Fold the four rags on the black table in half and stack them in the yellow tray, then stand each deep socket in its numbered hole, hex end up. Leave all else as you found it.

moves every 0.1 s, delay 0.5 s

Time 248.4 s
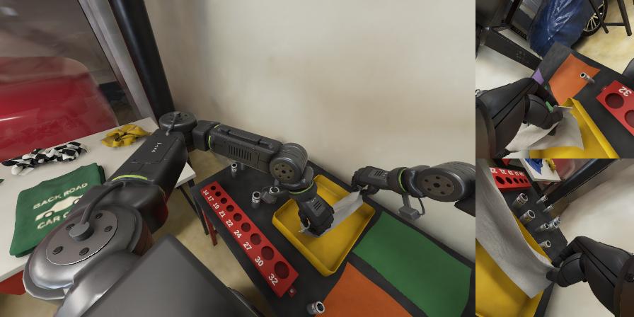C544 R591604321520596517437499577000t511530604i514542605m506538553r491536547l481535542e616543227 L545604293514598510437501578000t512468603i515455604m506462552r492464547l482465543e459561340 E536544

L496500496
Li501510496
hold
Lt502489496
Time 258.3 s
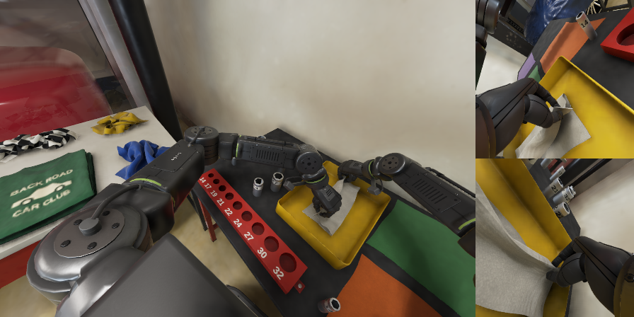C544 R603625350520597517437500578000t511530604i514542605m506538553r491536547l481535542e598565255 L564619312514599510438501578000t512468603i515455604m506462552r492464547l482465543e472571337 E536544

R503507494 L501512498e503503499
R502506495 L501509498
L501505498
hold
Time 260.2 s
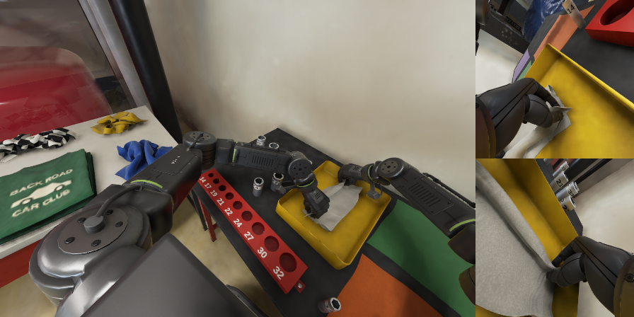C544 R605629350520597517437500578000t511530604i514542605m506538553r491536547l481535542e597569255 L562629316514599510437501578000t512468603i515455604m506462552r492464547l482465543e470575336 E536544

hold
L500501499
hold
hold
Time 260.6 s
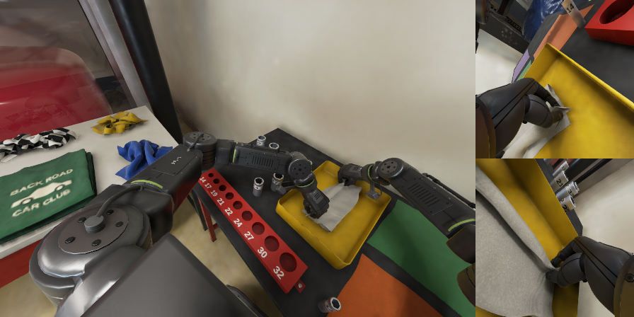C544 R605629350520596517437499578000t512529604i517541605m506538553r491536547l481535542e596569256 L562629316514598510437501578000t512468603i515455604m506462552r492464547l482465543e471575336 E536544

Rt503515495i502487494r500500501l500500501 Lt502489496i501510496m500500501
R500501499t503508498i501496498m500499504r501498502l501499503 L499501500t501496499i500504499m500501504r500502502l501501502
Rt502501500i499506500m500500505r500499504l501498506 L499501501t501505501i499494501m499501508r500501504l500501504
Rt501495500i497512500m500498507r500499505l501499505 Lt501507501i499491501m499501505r500501505l500501506
R499501499t501497500i497509500m500499506r500499504 L499501502t501508501i499490501r500501504l500501505
Rt501492500i498511500m500500504r500500502l501500503 Lt500510501i498488501m500500502r500500502
R498501499t500497500i499504500m500500502r500500502l501500503 L498501502t500509501r500500502
Rt500493500i500506500m500501501l501500504 Lt500511500i498489500
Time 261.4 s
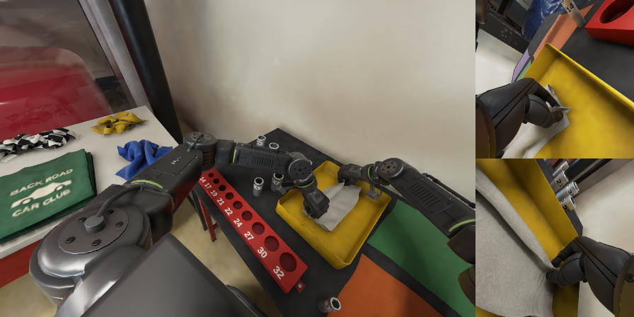C544 R605629350520596517437499578000t512530604i516542605m506537554r491535548l481534543e597569256 L562630316514598510437501578000t512468603i514455604m506462554r492464547l482466543e471575336 E536544

Rt500496500i500503500r500500502l501500504 L498501501t500510500i499491500m500500502r500500502
R499501500t500494500i500506500l501501503 L498501501t500512500i499490499
R499501500i500504500 L498500502t501510500i500492499
Rt500494500i500505500 L498500502t501509500i500493500r500501501
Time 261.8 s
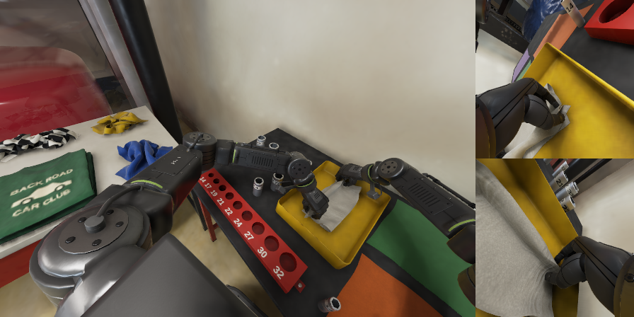C544 R605629350520596517437499578004t512527604i513552605m506536561r491534553l482533547e597569256 L562630317514598510438501578004t513473604i513448605m505463559r492466552l482467549e471575336 E536544

R498501499i500504500 Lt501509500i501493500
R498500499t500495500i500505500 L498501501i501499501
Lt500499500
Lt500488500i501509500m500500499r500500499
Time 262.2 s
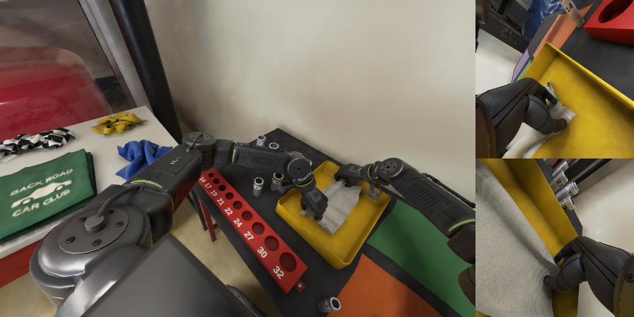C544 R605629350520596517437499578015t512520604i513559605m506537562r491534555l483532551e597569256 L562630317514598510437501578021t512484604i512437605m505464562r492466555l482467550e470575336 E536544

Rl500501500 Lt500482499i501515499m500500497r500500497l500500498
Lt501481498i502517498l501500498
Lt501486498i501513498m500500497
Rl501500500 Lt501493499i501506499m500500497r500500498l501499498
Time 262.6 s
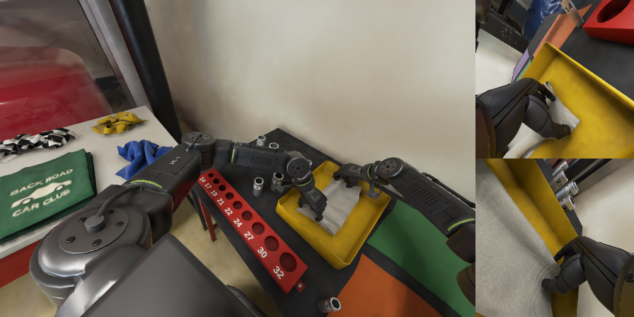C544 R604629350520596517437499578023t512514604i513564605m506537562r491534555l483533551e596569256 L561630318514599510437501578036t513494604i512429605m505463562r492467556l482467550e470575336 E536544

Lt500499500i500501500r500500498
Li499499501m500500497r500500498l500500498
Rl501499500 Lt499502501r500499498l500500498
Rt500498500i500501500 L500499500t499503501i499497501m500500499r500499499l500500499
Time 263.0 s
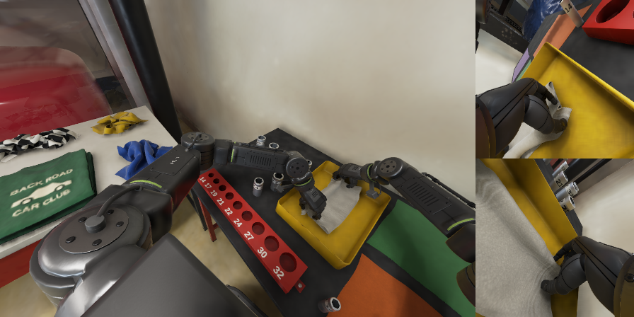C544 R604629350520596517437499578026t512513604i513566605m506537562r491534555l482533551e596569256 L561630318514598510437501578019t513482604i513438605m505463560r492467554l482467549e469575336 E536544

R498498498 L500498500501499500500t499508501i499493501m500500502r500500501l500500501
R498496498t500496500i500503500l500500499 L500496500t500509501i500492501m500500504r499500503l500501502
R497493497i500503500 L500493499t500514501i500487501l500501504
R497490497t500497500i500503500 L500490499t500505501i500494501m500500505r500500502
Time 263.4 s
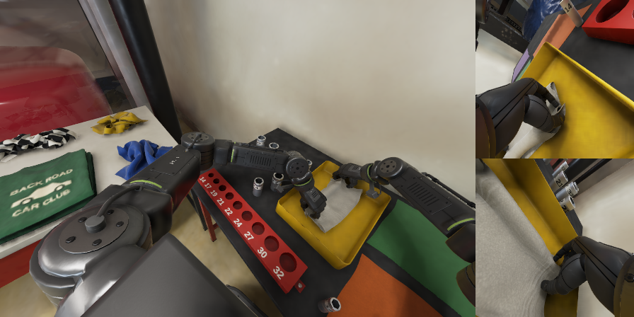C544 R604629350520596517437499578026t512512604i513566605m506537562r491534555l483533551e596569256 L561630318514599510437501578006t513473603i514446604m505463557r492467551l483467546e469575336 E536544

R497487496i500502500 L500487498t500508500i500492500r500500502
R497485496t500498500i500502500 L499486498t500502500i500498500l500500501
R497484497 L499485498t500508500i500493500r500500502
R497484497i500502500 L500485499t500503500i500498500
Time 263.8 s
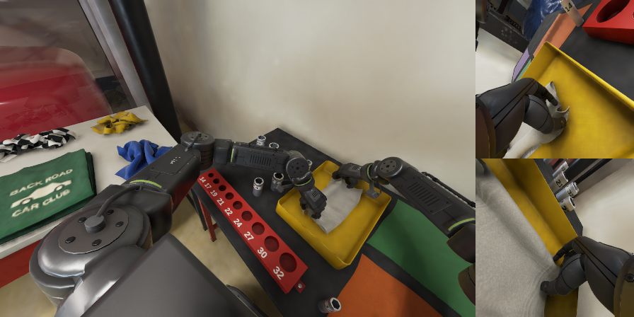C544 R604629350520597517437500578030t512510604i513568605m506537562r491534555l483533550e596568255 L561629318514598511437501578017t513481604i513440605m505464558r492466552l482467547e469575336 E536544

R497485497i500501500 L500485499t500505500i500496500
R497484497t500499500i500501500 L500485499
R497484497 L499485499
R497485497t500498500i500501500 L499485499i500499500
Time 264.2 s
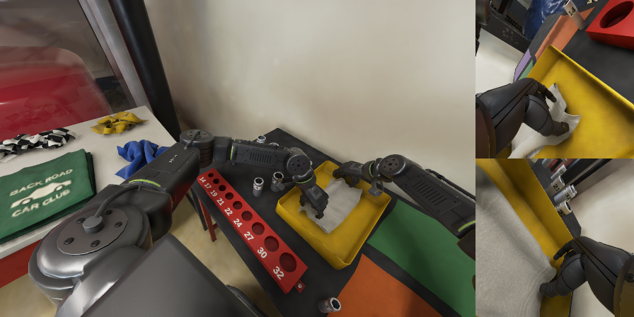C544 R603625349520597517437500578034t512507604i513571605m506537562r491534555l482533550e598566254 L561626318514598511437501578029t512489605i513432605m505464562r492466554l482468549e469573337 E536544

R498487497 L500487499
R498488498i500501500 L500489499
R499490498 L500491499
R498493498t501500500
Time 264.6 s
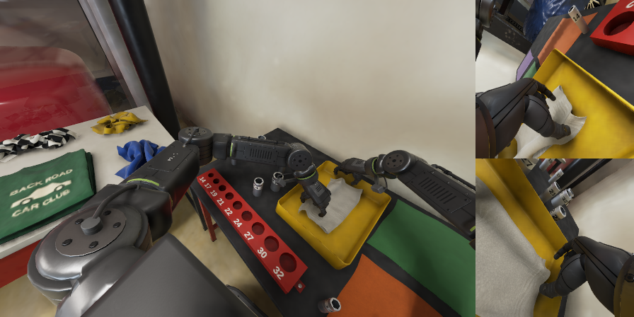C544 R603620349520597517437500578035t512507604i513572605m506537562r491534555l482533550e600564253 L561621318514598511437501577036t512494605i513427605m505464562r492466555l482468550e468571337 E536544

L499496499
hold
hold
hold
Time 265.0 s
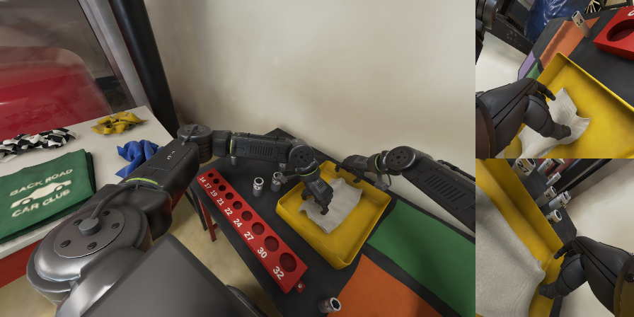C544 R602616348520597517437500578037t512505604i512573605m506537562r491534555l482533550e601561252 L561617318514598511437501577037t512495605i513427605m505464562r492466555l482468550e468570338 E536544

L500499499
R500494499e497494503 L500495499e502493500
R500486499e497485503 L500486499e502485500
R499476499e497476503 L499476499e502476500
R499468498e498471502 L499469499e501470500
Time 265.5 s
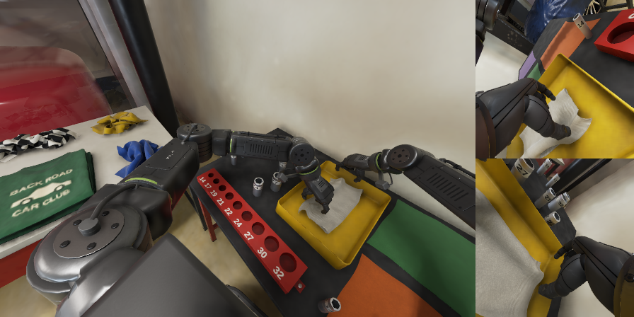C544 R602615348520597517437500578037t513505604i512573605m506537562r491534555l482533550e602560251 L561616317514598511437501577037t512495605i513427605m505464562r492466555l482468550e468569338 E536544

R499465498e498469502 L499466499e501468500
R499467498e498470502 L500468499e502469500
R499474499e497475503 L500474499e502474499
R499484499 L500484499
hold
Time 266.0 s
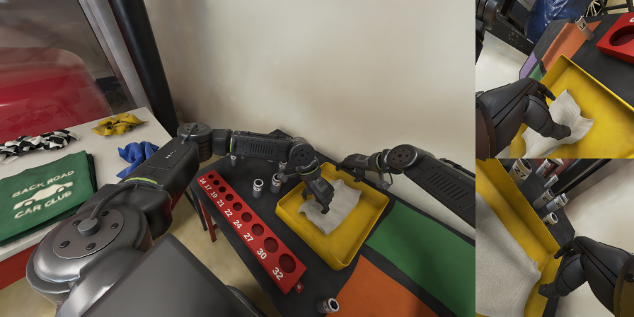C544 R602615348520597517437500578037t513505604i512573605m506537562r491534555l482533550e602560251 L561616317514598511437501577037t512495605i513427605m505464562r492466555l482468550e468569338 E536544

hold
hold
hold
B498497500
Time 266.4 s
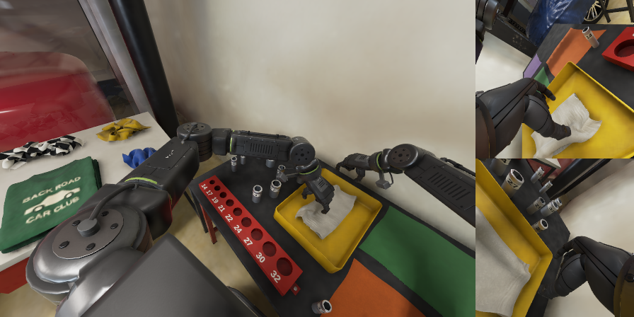C544 R602615348520597517437500578037t513505604i512573605m506537562r491534555l482533550e602560251 L561616317514598511437501577037t512495605i513427605m505464562r492466555l482468550e468568338 E536544

B492490500
B484480500
B476469500
B469460499
B463453499
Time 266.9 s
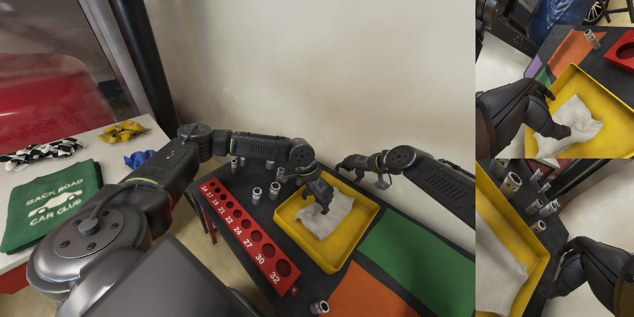C544 R602616348520597517437500578037t513505604i512573605m506537562r491534555l482533550e602560251 L561617317514598511437501577037t512495605i513427605m505464562r492466555l482468550e468569338 E536544

B460449499
B460449499
B462451499
B465456499
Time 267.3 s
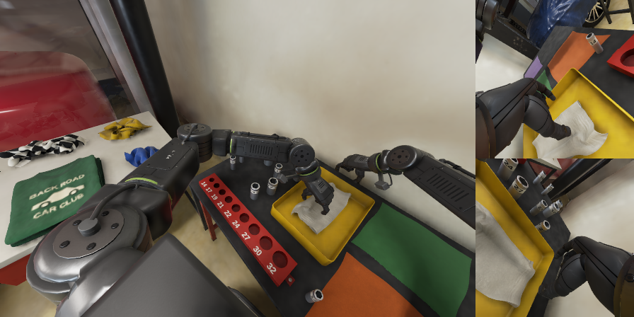C544 R602616347520597516437500578037t513505604i512573605m506537562r491534555l482533550e603560249 L561617316514598510437501577037t512495605i513427605m505464562r492466555l482468550e469569336 E536544

B470462500
B478472500
B487482500
R498500502499500500500
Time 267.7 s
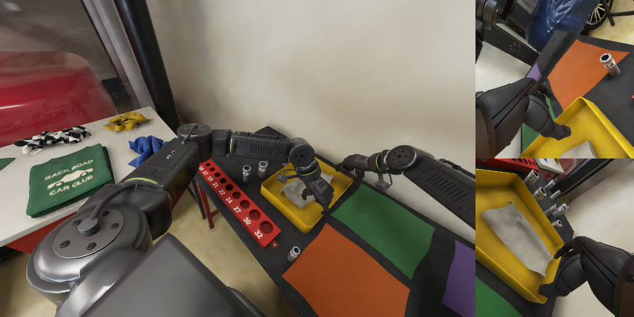C544 R602616348520597517437500578037t513505604i512573605m506537562r491534555l482533550e602560252 L561617317514598511437501578037t512495605i513427605m505464562r492466555l482468550e468569338 E536544

hold
hold
hold
hold
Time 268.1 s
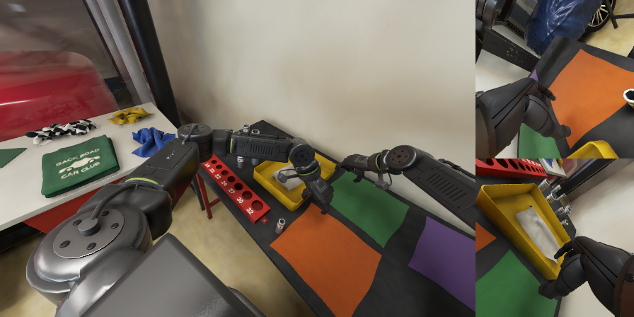C544 R602616349520597517437499578037t513505604i512573605m506537562r491534555l482533550e601560253 L561617318514598511437500578037t512495605i513427605m505464562r492466555l482468550e468569339 E536544

hold
hold
hold
hold
